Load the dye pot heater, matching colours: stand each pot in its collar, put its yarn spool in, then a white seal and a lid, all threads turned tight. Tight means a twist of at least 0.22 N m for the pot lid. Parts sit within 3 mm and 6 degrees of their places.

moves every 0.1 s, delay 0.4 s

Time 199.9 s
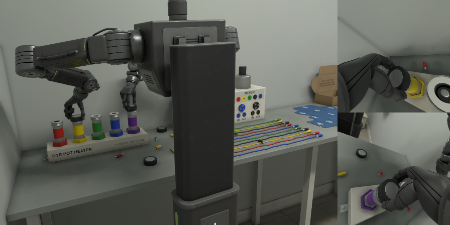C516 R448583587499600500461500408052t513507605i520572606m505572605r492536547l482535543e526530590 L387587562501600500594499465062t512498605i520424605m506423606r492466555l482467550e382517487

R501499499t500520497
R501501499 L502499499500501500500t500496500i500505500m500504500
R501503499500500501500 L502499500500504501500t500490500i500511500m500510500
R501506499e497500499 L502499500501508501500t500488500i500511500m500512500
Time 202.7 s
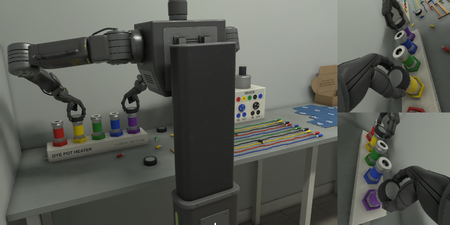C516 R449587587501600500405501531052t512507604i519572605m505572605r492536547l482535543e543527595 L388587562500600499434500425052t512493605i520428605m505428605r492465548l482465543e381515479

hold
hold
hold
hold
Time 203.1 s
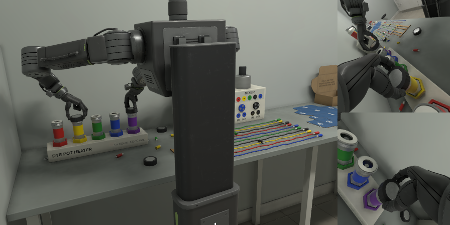C516 R449587587500600500445500584052t512507604i519572605m505572605r492536547l482535543e533529592 L388587562501600500401501486052t513493605i520428605m505428605r492465548l482465543e384518496

R502500499500497500500t502511500i499494500m500496500e500492502 L501499499500496500500t501489500i499506500m500504500
R502499500500491500500t500501500i500499500m500499500e502490503 L501499498500491500500t500499500i500501500m500501500
R502499500500483500500t500499500i500501500m500501500 L501499498500483500500t500501500i500499500m500499500
R501499500500475500500t499499500i500501500m500502500 L501499498500475500500t501501500i500498500m500498500
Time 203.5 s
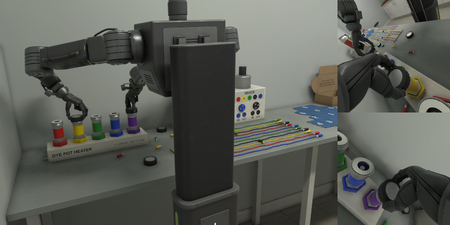C516 R449587587500600500453500588052t512507604i519572605m505572605r492536547l482535543e531528592 L388587562500600500400500494052t513493605i520428605m505428605r492465548l482465543e384518498

R502500499500462500500t499498500i500502500m500502500e522487508 L501499499500459500500t501502500i500498500m500498500
R502499499500450500500t499498500i500503500m500503500 L501499499500445500500t501502500i500497500m500497500
R503499499500441500500t500497500 L502498499501434501500t501502500i500497500e492487453
R502499500500438501500t500497500r500500501l500500501 L502498499501432501500m500498500
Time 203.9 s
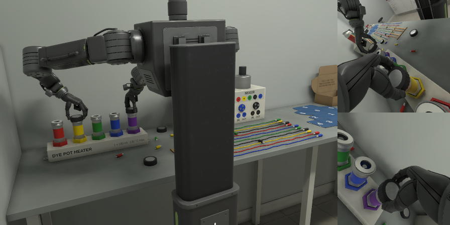C516 R449587587500600500442500582056t512505604i519574605m505573605r492536547l482535543e532525593 L388588562500600499402500482055t511495605i520427605m506427606r492465548l482465543e384517496

R502498500499443501500t501498500r500498505l500499503 L502498499501437500500t500501500r500500501l500500502
R501497502499451502500r500500504 L503498499502444499500l500501503
R499497502500457502500r500500503 L503498500502450499500r500501505l501502503
R499498502500458502500r500500503l500500501 L504498500502452499500r500500504l501501504
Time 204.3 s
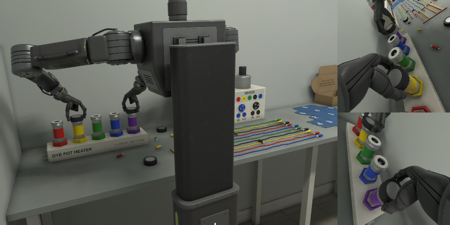C516 R449587586502600500407502537061t512503604i519576605m505576605r492536547l482535543e539520596 L387588562499600498431498428060t513497605i520424605m506424606r492465548l482465543e381515482

R500499500500456501500r500500502l500500501 L503498501501451500500r500501503
R502499499499453501500l500500501 L502498501501448500500r500500502l500500503
R502499498499447501500t500501500r500500502l500500501 L501498502502441501500
R501499499499441501500l500500501 L500498501502435501500r500500502
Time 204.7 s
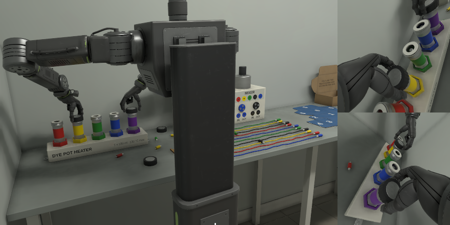C516 R449587587501600501402501480063t512501604i519577605m505577605r492535551l482534546e539512597 L388588561500600499489499401062t513498605i520423605m506423606r492465550l482467546e381511473

R501500498500438501500l500500501e444509482 L499498501501430502500l500500501e502510544
R501499498500443501500l500500501e442495480 L500498500501436501500e504505550
R501498498500461500500r500499501l501499503 L501498500500456502500r500501501
hold
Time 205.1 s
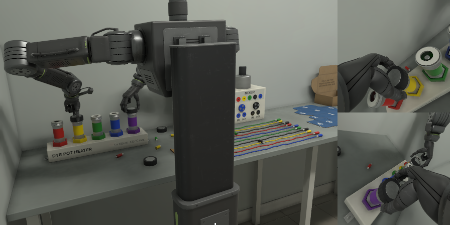C516 R449587587500600500427500431062t512502604i519577605m505577605r492535554l481534547e536523595 L388588562501600499549498413062t513498605i520423605m506423606r492465553l482467549e381513473

hold
R503499499
L502499499500500500500
hold
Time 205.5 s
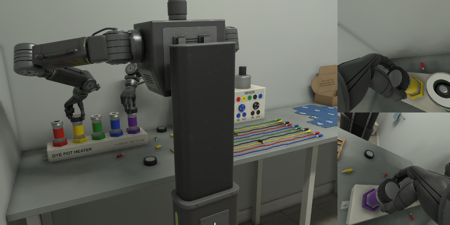C516 R449587587499600499475499403062t512502604i519577605m505577605r492534555l481534548e520524589 L388587562501600501591500458062t513498605i520423605m506423606r492466555l482467550e382515486

hold
R501500500
R501500500 L501499499
hold
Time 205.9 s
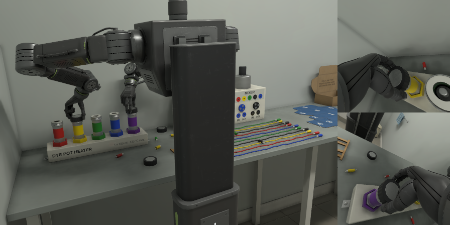C516 R449587587500600499481499402062t512502604i519577605m505577605r492534555l482533550e518524588 L388587562500600500593500464062t513498605i520423605m506423606r492466555l482467550e382515488

hold
R502499499500503501500t500501500i500499500m500499500 L501499499500503500500i500502500m500501500
R502499498500506501500t500507500i500493500m500493500 L501499499499506500500t500494500i500507500m500506500
R503498498500509500500t500512500i500488500m500488500 L501499499499509500500t500489500i500512500m500512500
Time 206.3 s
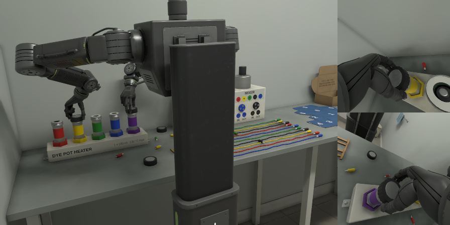C516 R449587587500600500480500402062t512502604i519577605m505577605r492534555l482533550e518524588 L388587562500600500593500464062t513498605i520423605m506423606r492466555l482467550e382515488

R503499499500511500500t500504500i500498500m500498500l500500499 L502499499500511500500t500489500i500505500
R502499499500515500500t501509500i500497500m500499499r500500498l500500498 L502499499500515500500t500498500i499502500m500500499
R502499500501521500500t502516499i499495500m500496499e520495508 L502499499500522500500t500490500i499504500m500502499r500500498l500500499
R502499499501535500500t503518499i499492500m500492499r500500497l501500498 L502499499500537500500t500483499i499508500m500506498l501500498
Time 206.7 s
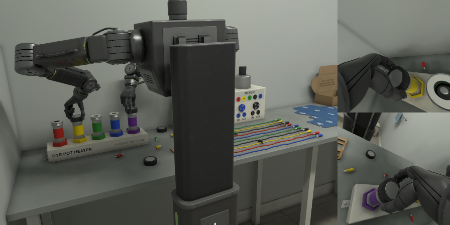C516 R449587587499600500477499403056t512505605i519573605m505573605r492534555l482533550e519524588 L388587562500600500592500460056t513495605i520427605m506426606r492466555l482467550e382515487

R502499499501548500500t503519498i499489500m500491499l501500498e537484515 L502499499500553500500t500482499i499509500m500508499r500500497
R502499499500556501500m500490499r500500498 L502500499500563500500t500481498i499511500m500509499l501500498
R502499498500557501500r500500498l500500498e526466511 L502500498501565500500i499511499r500500498l500500498e499488477
R502499498499548502500t502519498i499489499r500500498l500500498 L501499499501554500500m500510498r500500498l500500498
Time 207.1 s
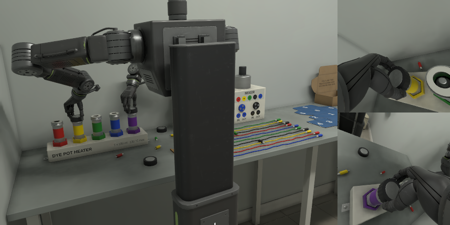C516 R449587587500600500458500409053t512507605i520573605m505573605r492534554l482533549e524523591 L388587562500600499582500443054t513494605i520428605m505427605r492466554l482467549e381514483

R502499498499537501500 L500499500502541499500t501483498i500512499r500500498l500500498
R501499499499528501500r500500498l500500498e488459497 L500499500501531499500
R501499499500524500500 L500499500501526500500r500500498l500499498e500497506
R502499498500522500500e470453487 L501499499500525501500
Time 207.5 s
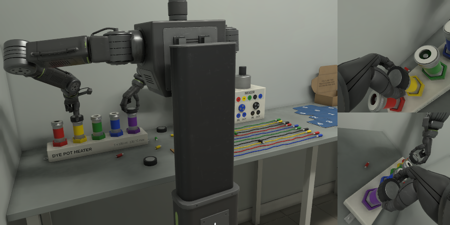C516 R449587587501600502413501451052t513507605i520572606m505572605r492533551l482533546e536516596 L388588562500600498525499403052t512492605i520428605m505427605r492467552l482467547e381512473

R503500496499523499500m500492499r500501499l500501499e489483495 L501499499500527501500
R502500496499531499500e514522506 L501499499500536500500r500499499l500499499
R502499499500540500500e525544511 L502499499500544500500
R502499502501549501500 L503499500500553499500
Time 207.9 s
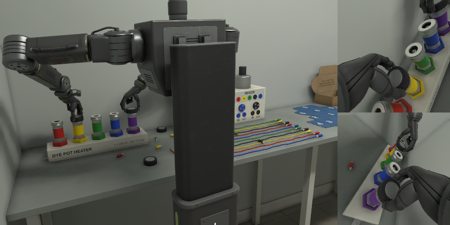C516 R449587587500600501401500483052t512507605i520572605m505571605r492533549l482533544e533502595 L388588562500600500488500401052t512493605i521429605m506428605r492467549l482466545e381509473

R501499503502556501500t505519498r499501499l500501499 L502499499500561499500
R500499501501561501500e485531496 L502499499501567499500m500509499r499499499l500500499
R500499499501563501500e470521491 L502499499501570499500
R501499499501553501500e468510490 L502499499501559499500
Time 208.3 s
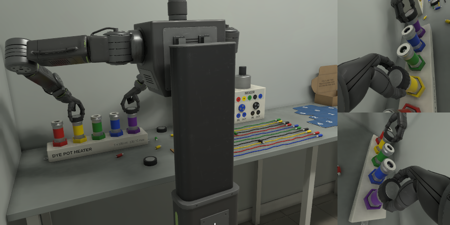C516 R449587586502600500402502519052t511507605i520572605m505572605r492534548l482534544e534502595 L387588562499600499449499414052t513493605i521429605m506428605r492466548l482465544e381511476

R502499499501533500500r500501499 L502499499500537500500
hold
R503499499500505499500 L502498499
R502499499
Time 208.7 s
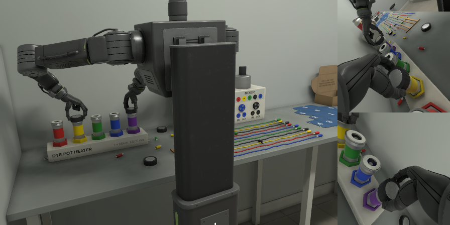C516 R449587587500600500436500576052t513507605i520572605m505572605r491535547l482535543e531513595 L388588562500600500404500473052t513493605i521429605m506428605r491465547l482465543e382516490

R501499499500501500500
hold
Rt502515499i499492500m500494499 Lt501486499i499507500m500506499r500499500
R502499499500496500500t501505500i500497500m500498500 L501499499500496500500t500495500i500503500m500502500
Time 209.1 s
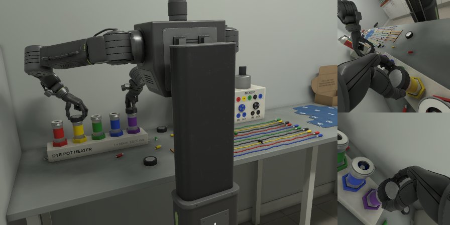C516 R449587587501600500452500588052t513507605i520572605m505572605r491536547l482535543e526514593 L388588562500600500400500495052t513493605i521429605m506428605r491465547l482465543e384517498

R502499499500491500500t500499500i500501500m500501500 L501499499500491500500t500501500i500499500m500499500r500501500
R502499499500483500500t500499500i500501500m500501500 L501499499500483500500i500499500m500499500r500501500
R501499499500475500500t500498500i500502500m500502500 L502499498500475500500t500502500i500498500m500498500
R501499500500461500500t500498500i500502500m500502500e521488506 L501499499500459500500t501502500i500498500m500498500e492495469
R502499499500449500500t500497500i500503500m500503500 L501499499500445500500t501504500i500497500m500497500
